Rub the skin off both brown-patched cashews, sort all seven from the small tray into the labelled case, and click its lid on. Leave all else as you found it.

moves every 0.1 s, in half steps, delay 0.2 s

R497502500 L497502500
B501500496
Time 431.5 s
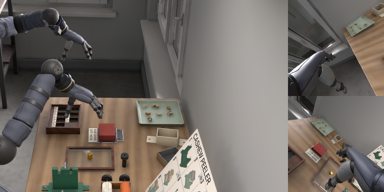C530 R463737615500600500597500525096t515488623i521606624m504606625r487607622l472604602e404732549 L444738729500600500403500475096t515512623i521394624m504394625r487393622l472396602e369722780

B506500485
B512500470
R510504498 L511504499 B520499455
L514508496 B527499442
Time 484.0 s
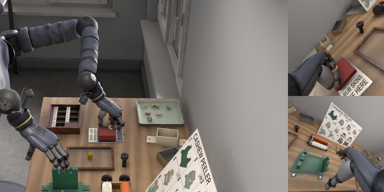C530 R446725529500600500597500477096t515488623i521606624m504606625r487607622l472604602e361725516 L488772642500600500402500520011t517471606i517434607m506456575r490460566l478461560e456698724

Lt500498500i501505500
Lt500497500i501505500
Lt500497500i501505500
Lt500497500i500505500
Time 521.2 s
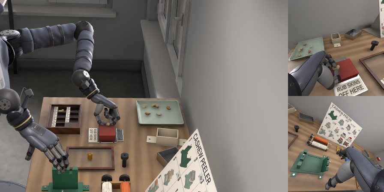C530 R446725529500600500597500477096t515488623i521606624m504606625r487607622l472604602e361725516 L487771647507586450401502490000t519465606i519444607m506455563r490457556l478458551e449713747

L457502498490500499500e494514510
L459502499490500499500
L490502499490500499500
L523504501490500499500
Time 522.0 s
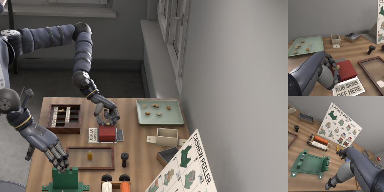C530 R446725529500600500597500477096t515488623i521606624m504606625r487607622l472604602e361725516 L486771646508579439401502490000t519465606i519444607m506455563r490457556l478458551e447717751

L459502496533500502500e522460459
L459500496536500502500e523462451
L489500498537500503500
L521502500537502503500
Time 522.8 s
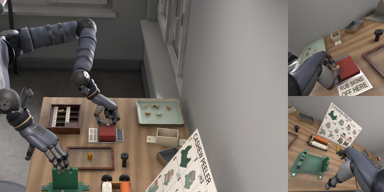C530 R446725529500600500597500477096t515488623i521606624m504606625r487607622l472604602e361725516 L487772648505598481400503492000t519465605i519444607m506455563r490457556l478458551e455704733

L457502498524500500500e508478454
L459502496523500501500
L489502498520500501500
L523502501517500502500
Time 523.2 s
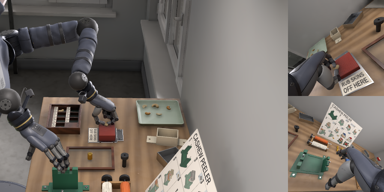C530 R446725529500600500597500477096t515488623i521606624m504606625r487607622l472604602e361725516 L482772648504600498400504492000t519464605i519444607m506455563r490457556l478458551e456701726

L543502502514500502500
L543502502514500502500
L511502499513500500500
L479502497513500500500
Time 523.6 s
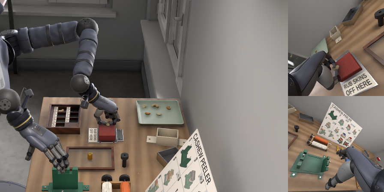C530 R446725529500600500597500477096t515488623i521606624m504606625r487607622l472604602e361725516 L486771649502599510400503492000t518465605i519444607m506455563r490457556l478458551e457699720

L459504496513500500500e500490469
L459504496513500500500e499486467
L489504498514502502500e499492473
L524504500514500502500
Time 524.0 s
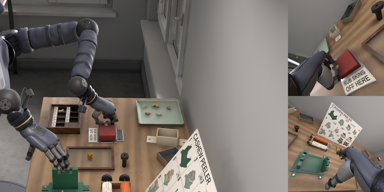C530 R446725529500600500597500477096t515488623i521606624m504606625r487607622l472604602e361725516 L482771649502598520400503493000t518464605i519444607m506455563r490457556l478458551e457697714

L543504502511500502500
L543504502510500501500
L513504500510500501500
L479504497511500499500
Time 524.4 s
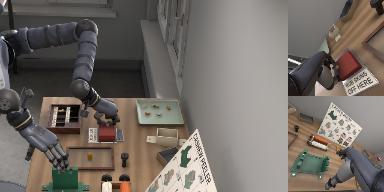C530 R446725529500600500597500477096t515488623i521606624m504606625r487607622l472604602e361725516 L486771649501596529400503493000t517465605i519444607m506455563r490457556l478458551e457697710

L459504496513500500500
L454504495510500501500
L471504496
L489504498502502501500
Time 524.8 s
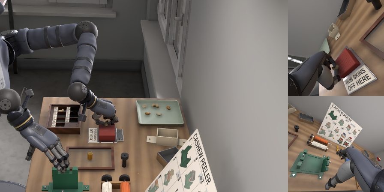C530 R446725529500600500597500477096t515488623i521606624m504606625r487607622l472604602e361725516 L482771649500593538400503493000t518464605i519444607m506455563r490457556l478458551e457696705

hold
hold
L497504500500500500500
hold
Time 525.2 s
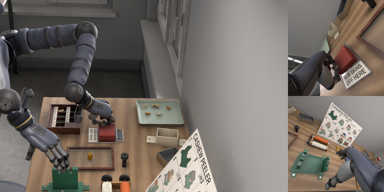C530 R446725529500600500597500477096t515488623i521606624m504606625r487607622l472604602e361725516 L480771649501592539400503494000t518464605i519444607m506455563r490457556l478458551e457696704

hold
hold
hold
hold
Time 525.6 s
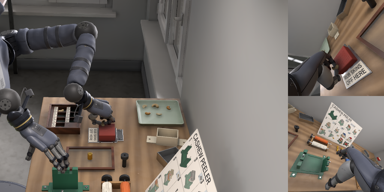C530 R446725529500600500597500477096t515488623i521606624m504606625r487607622l472604602e361725516 L480771649501592539400503494000t518464605i519444607m506455563r490457556l478458551e457696703

hold
hold
hold
L503490497492498503500
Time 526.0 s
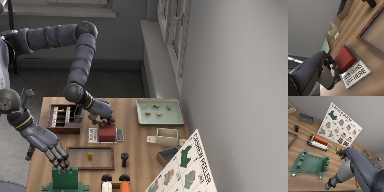C530 R446725529500600500597500477096t515488623i521606624m504606625r487607622l472604602e361725516 L479771649501592539400503494000t518464605i519444607m506455563r490457556l478458551e457696703

L508478494485498508500
L520480489470496514500e499496547
L529490485457494519500e502512559
L533494486456494520500e502522562
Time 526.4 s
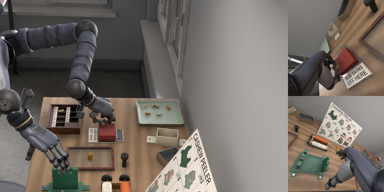C530 R446725529500600500597500477096t515488623i521606624m504606625r487607622l472604602e361725516 L480768648496595532400499492000t518464606i519444607m506455563r490457556l478458551e457696706

L528498489462496517500e500524555
L518504492472498511500e500520534
L510510495484500507500
L505514497
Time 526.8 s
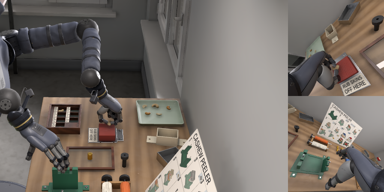C530 R446725529500600500597500477096t515488623i521606624m504606625r487607622l472604602e361725516 L486768644483598503402483491000t518464606i519444607m506455563r490457556l478458551e457699718

L501516498
hold
hold
L500500500
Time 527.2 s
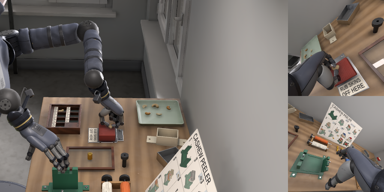C530 R446725529500600500597500477096t515488623i521606624m504606625r487607622l472604602e361725516 L487771643481598499402481492000t518464606i519444607m506455563r490457556l478458551e457702721

hold
hold
hold
Lt501496498i501505498
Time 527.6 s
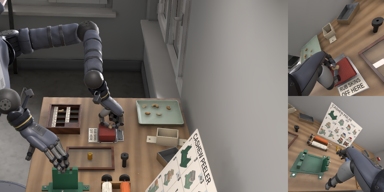C530 R446725529500600500597500477096t515488623i521606624m504606625r487607622l472604602e361725516 L487771643481598499402481492000t518464606i519444607m506455563r490457556l478458551e457702720

Lt500499499i500502499
Lt500501500i500499500
Lt500502500i500498500
Lt500503500i500496500
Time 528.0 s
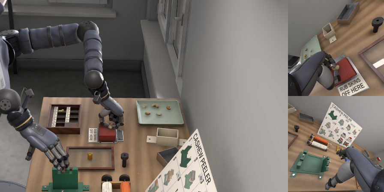C530 R446725529500600500597500477096t515488623i521606624m504606625r487607622l472604602e361725516 L487771643481598499402481492001t518465606i519444607m506455563r490457556l478458551e457702720

Lt500504500i499496500
Lt499508501i498491500m500501505r500502504l500501504
Lt499506501i499492500m500501506l500501503
Lt499503500m500500506r500502506l501502506
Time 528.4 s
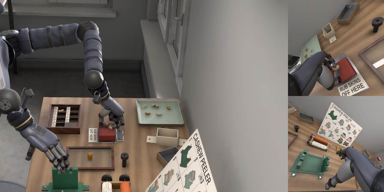C530 R446725529500600500597500477096t515488623i521606624m504606625r487607622l472604602e361725516 L487771643481598499402481492008t518469606i518439608m506455563r490457556l478458551e457702720

Li500497500m500500506l500500503
L500498500m500500505r500500504l500500503
L499482502m500500504r500500502
L500466503500500497500m500500502r500500502
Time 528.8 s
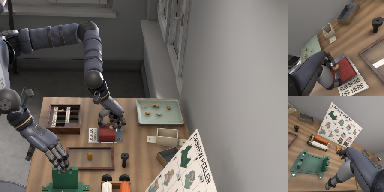C530 R446725529500600500597500477096t515488623i521606624m504606625r487607622l472604602e361725516 L487771643481598499402481492015t517474606i517432607m506456571r490459562l478460557e457702720

L499460507500500484500r500500502l501500501
L497462510501500474500i500501500
L497472510501500474500
L499484507500500482500l500501501
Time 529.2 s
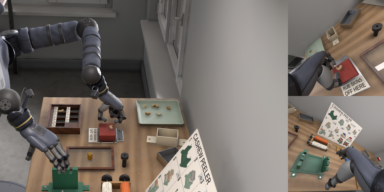C530 R446725529500600500597500477096t515488623i521606624m504606625r487607622l472604602e361725516 L487764644488599499401488492015t517474606i517431607m506456574r490459565l478460558e457699722

L500494503501500490500
hold
hold
hold
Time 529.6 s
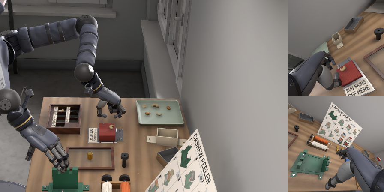C530 R446725529500600500597500477096t515488623i521606624m504606625r487607622l472604602e361725516 L487761645500600499400500492015t517474606i517432607m506456574r490459566l478461559e456697723

hold
L503504508508506494500e498490496
L507506514516512485500
L510508522522518474500
L513510527527526468500
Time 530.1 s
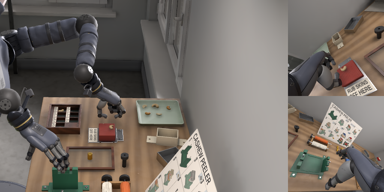C530 R446725529500600500597500477096t515488623i521606624m504606625r487607622l472604602e361725516 L488762646503600503400503495015t517474606i517432607m506456574r490459566l478461559e456696723

L515512531530532462500
L517512533530534459500
L515512531527534460500e497496510
L514510530523532464500
